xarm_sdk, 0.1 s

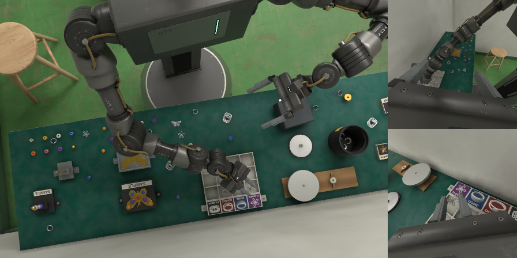R 624 103 70, 64 50 -59, 62 -79 0, 26. L 363 155 365, 14 -89 -44, -97 -4 -22, 110. Base. Camera 476 -79 1354, -10 3 -99, 26 97 0
right.set_servo_cartesian([623.6, 102.5, 70.3, 179.8, -54.1, 38.3])
right.set_gripper_position(204)
left.set_servo_cartesian([362.7, 154.6, 365.2, -153.0, -60.5, -111.4])
left.set_gripper_position(850)
base.move(0.0, 0.0, 0.0)

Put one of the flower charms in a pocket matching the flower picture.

right.set_servo_cartesian([624.3, 120.0, 43.0, 180.3, -54.5, 38.8])
right.set_gripper_position(163)
left.set_servo_cartesian([362.5, 154.4, 365.3, -153.0, -60.6, -111.4])
base.move(-0.2, 0.0, 0.0)
